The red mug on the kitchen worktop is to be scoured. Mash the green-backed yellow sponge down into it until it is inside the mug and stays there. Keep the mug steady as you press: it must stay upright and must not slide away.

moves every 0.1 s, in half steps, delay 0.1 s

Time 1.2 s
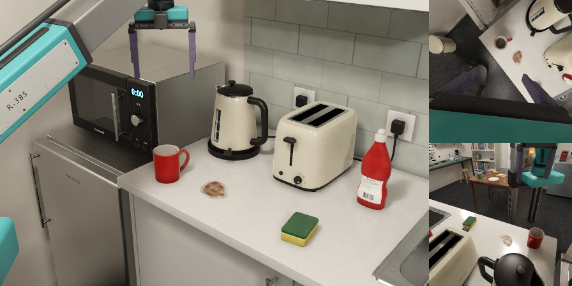C525 R466593546500600500600500505128e452534528

hold
R516500497504502499500
R540502487510506498500
R569506477514510497500
R589512468518514496500
R600518460522516495500
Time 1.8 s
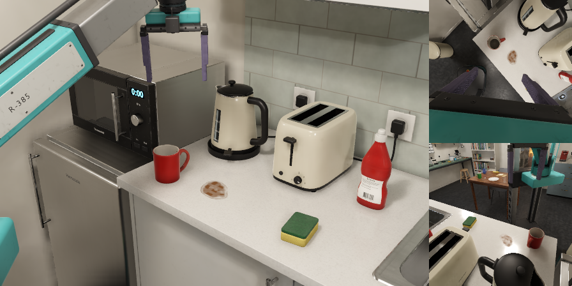C525 R479595542502599510600498498128e462536519

R606524452521516493500
R605530447519518494500
R602534443519518494468
R597542438519518494500
R592546435517520494500
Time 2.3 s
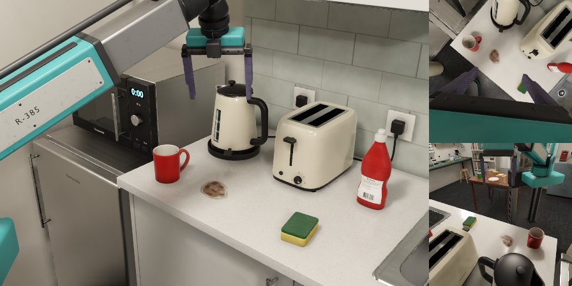C525 R507603527510596527598495481128e480546495

R588552432515520495500
R583558431513518495500
R577566430514518497500
R571570429512520497500
R565576431510520498500
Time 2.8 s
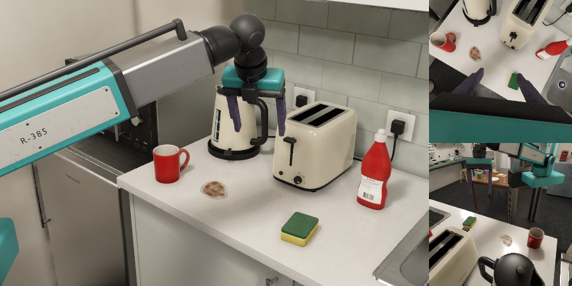C525 R528620509518591538593497463096e494563473

R559582432510518498500
R552590436510516498500
R545598443508516498500
R537600455506514499500
R529596471504512499500
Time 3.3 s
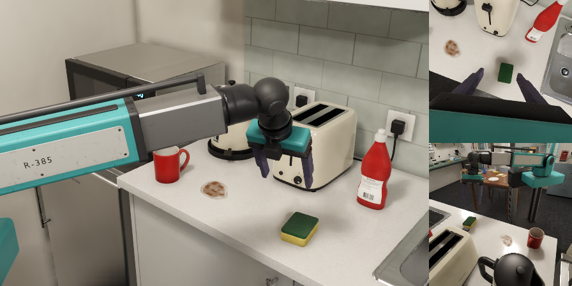C525 R542645493524587542587500450096e501586457

R519584486
R512566497500504498500
R505542503
R500518502
hold
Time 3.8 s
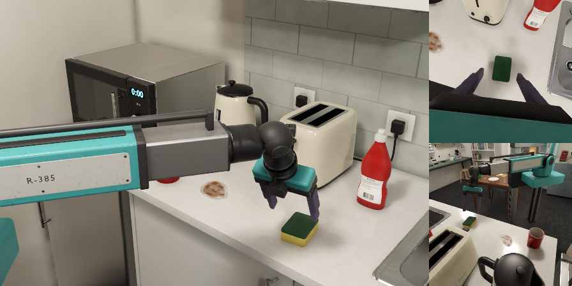C525 R545660492527587542585500447096e502599456

hold
R508522507
R517546513
R523562520500500502500
R521564522500500502460
R517554521500500500460
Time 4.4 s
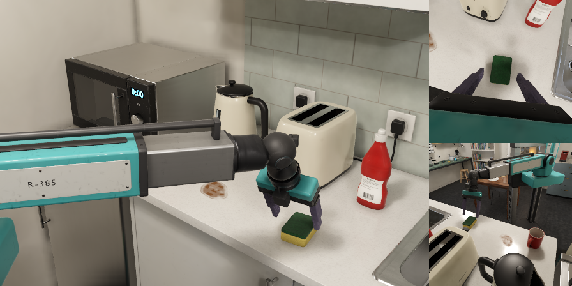C525 R548670494526587542585500447096e507609459

R512540518500500500460
R506520511
R501506504500500500460
R500500498500500498480
R500500498
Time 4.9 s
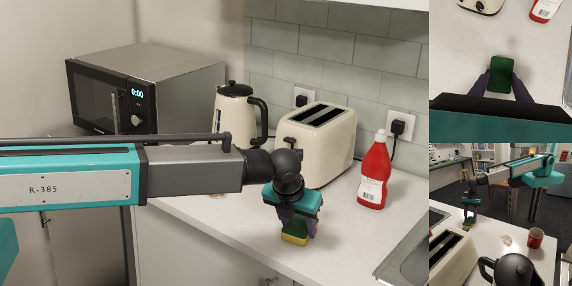C525 R551677498526587542585500447050e508614461

hold
hold
R495474503500500500496
R488448511
R473432524
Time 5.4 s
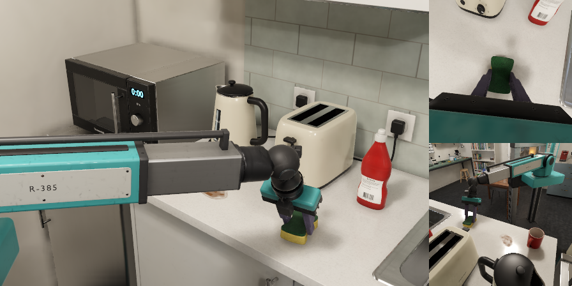C525 R549672498527587542585500447048e507609462

R457428538
R443434549
R432444556
R425452561
R424460564500500502500
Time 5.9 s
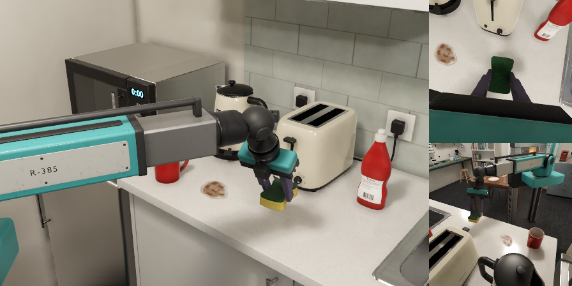C525 R534655511527587542585500447048e492595472

R422468566
R421472568
R419476569
R418480567
R419482569
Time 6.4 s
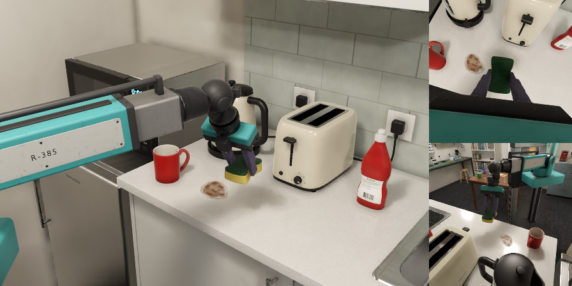C525 R512648529526587542584500446048e473589487

R419484569
R417488569
R416490567
R419492569
R419494569
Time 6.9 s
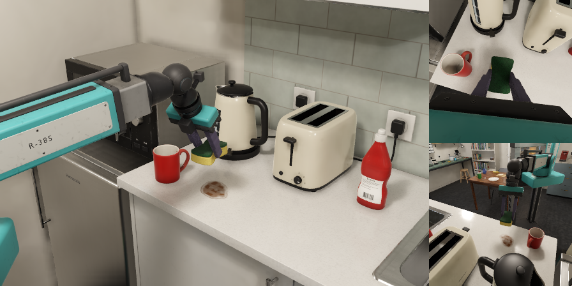C525 R490645547526587542584500446048e453586501

R417498569
R419500569
R422502566
R427504561
R439504550
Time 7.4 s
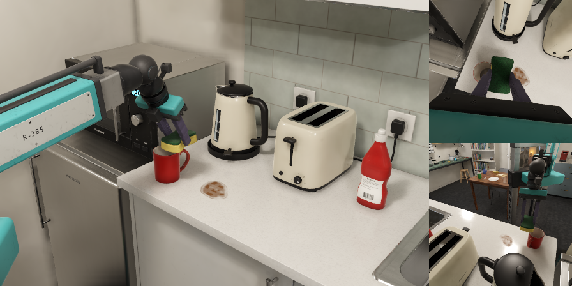C525 R469645565526587542584500446048e436587516

R455504536
R478502519
R493502506
hold
R500500500
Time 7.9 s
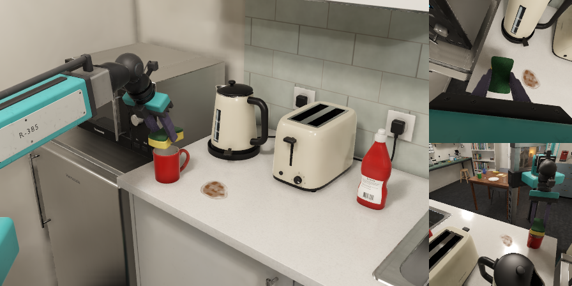C525 R463646570526587542584500446048e431587519

R500502500
R498516502
R497530505
R499536504
R500532502500500498530
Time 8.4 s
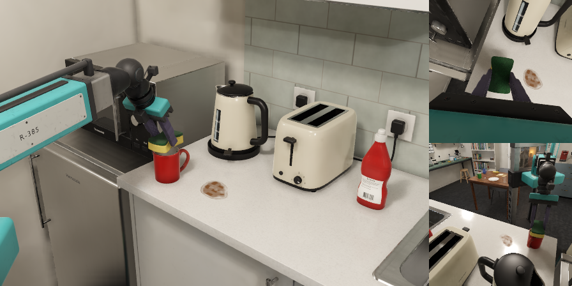C525 R462651571526587542585501447048e431592520

R500518500
hold
R500500500
hold
R500500500
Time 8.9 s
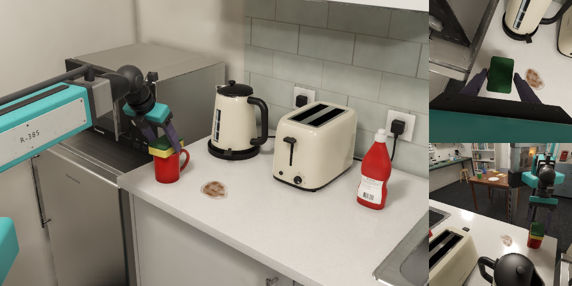C525 R462653570527587542585500447078e430594520

R498498500498500502500
R498486498488500509500
R497474495477500515500
R497470495471500519500
R497472495469500519460
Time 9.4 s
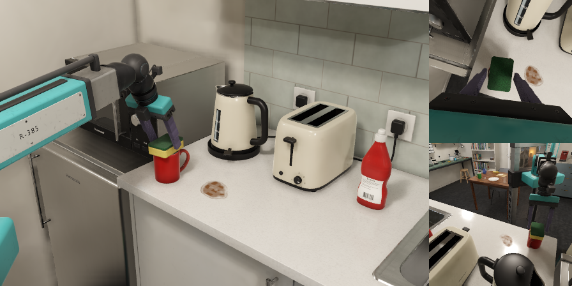C525 R462649570518594529585500447078e436586528

R497474495469500519460
R500476498469500519460
R503486503469500519500
R504496507473500518460
R503502505484500512460
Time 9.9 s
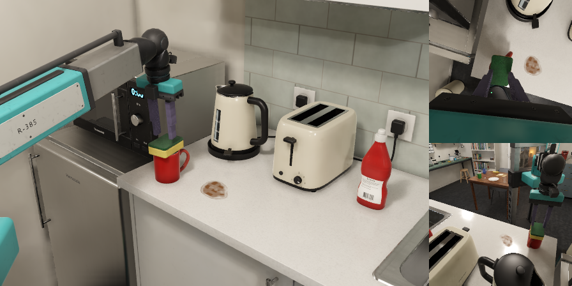C525 R462644570501600502585500447038e448578547

R502502502495500503462
hold
hold
hold
hold
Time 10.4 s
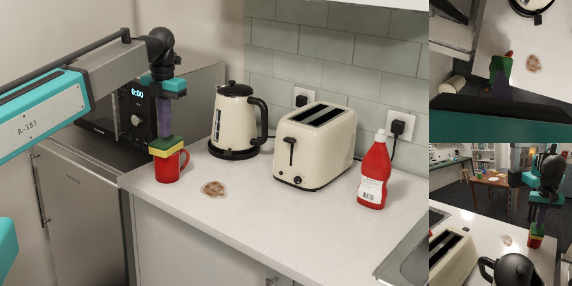C525 R462644570500600500585500447000e449578549

hold
R500514502
R500528502
R500534502
R498532500
R498532500
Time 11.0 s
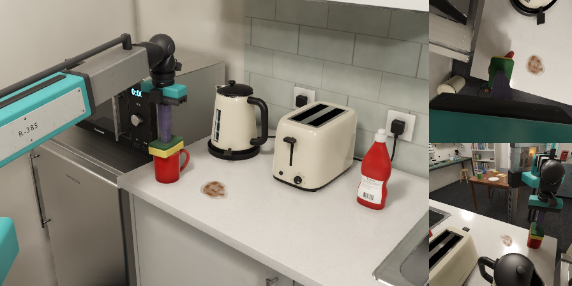C525 R462650570500600500585500447000e449583549

R500538500
R500542502500498500500
R500542500
R500544500
R502546502
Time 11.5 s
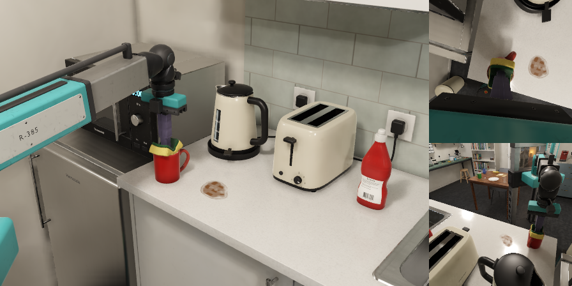C525 R462658570500600500585500447000e449589549

R500548502
R500550500
R500554500
R500552502
R500542500
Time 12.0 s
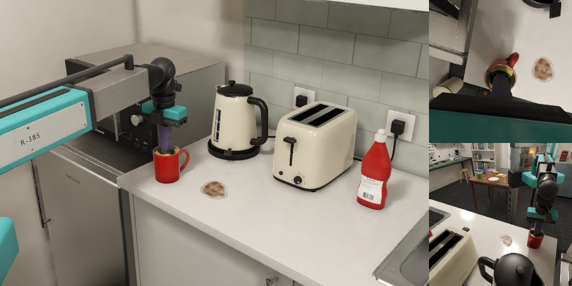C525 R462667570500600500585500447000e449597549

R500540500
R500542500
R500542500
R500536500
R500532500
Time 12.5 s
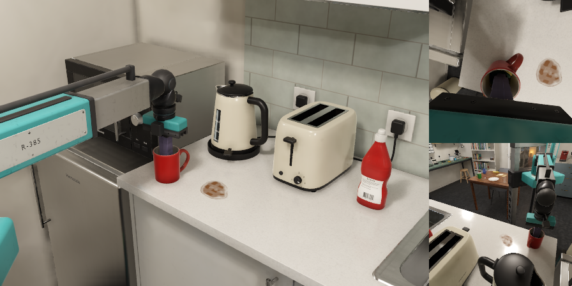C525 R462675570500600500585500447000e449604549

R500526500
hold
hold
R500508500
R502494502
R502488502
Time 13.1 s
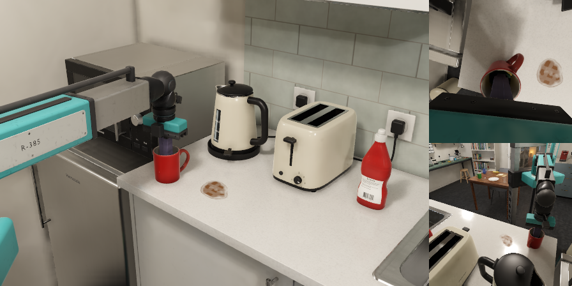C525 R462674570500600500585500447000e449603549

R500480500
R500476500
R500476500
R500476500
R500476500
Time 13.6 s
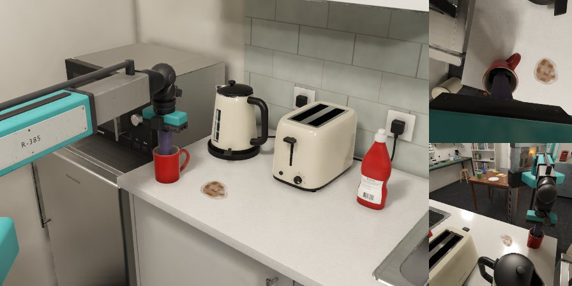C525 R462668570500600500585500447000e449598549

R502478500
R500476500
R500472500
R500466500
R500458500
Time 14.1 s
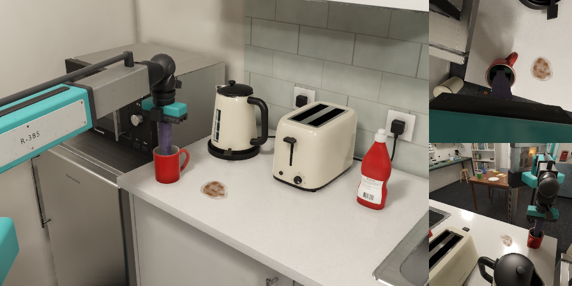C525 R462661570500600500585500447000e449592549

R500446500502500500540
R498436498511500494540
R497430495522500487540
R491432488527500482540
R488438480529500481540
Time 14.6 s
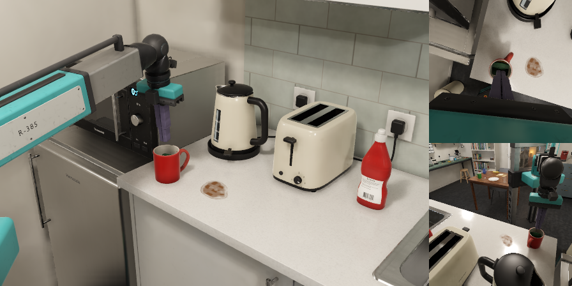C525 R461644569508599513585500447023e442578538

R484448473529500481540
R481456467529500481540
R481464469525500484540
R482474475518500490540
R491486486511500494527
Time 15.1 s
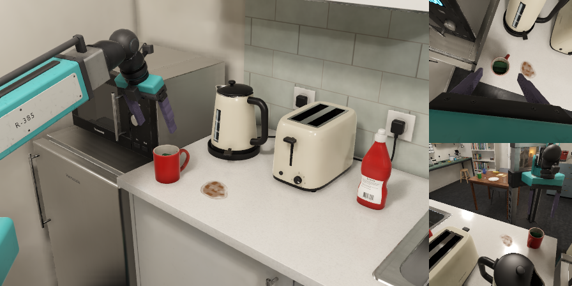C525 R456633561522591536585500447121e428575515

hold
hold
hold
hold
hold
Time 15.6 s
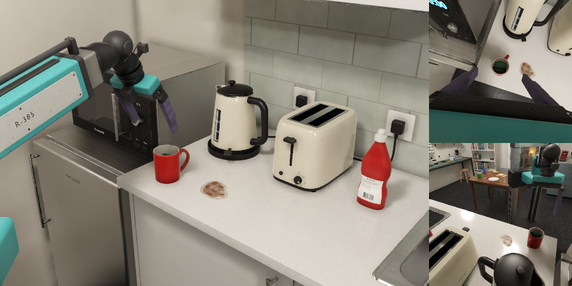C525 R456632560523590538585500447128e427575514

hold
hold
hold
hold
hold
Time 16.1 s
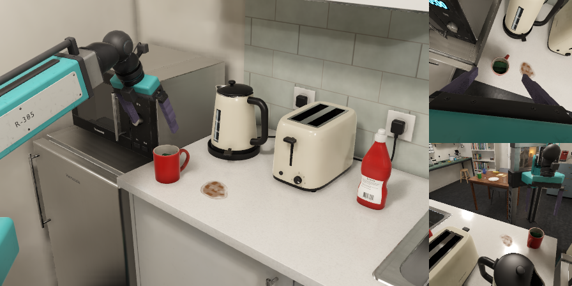C525 R456632560523590538585500447128e427575514

hold
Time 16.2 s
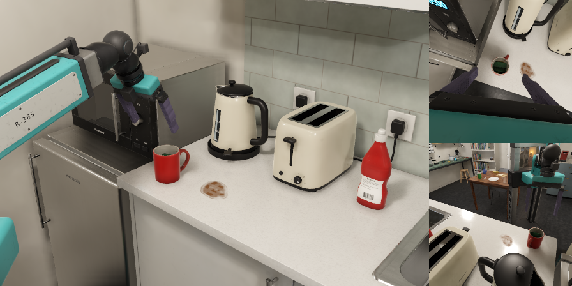C525 R456632560523590538585500447128e427575514

hold
hold
hold
hold
hold
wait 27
done
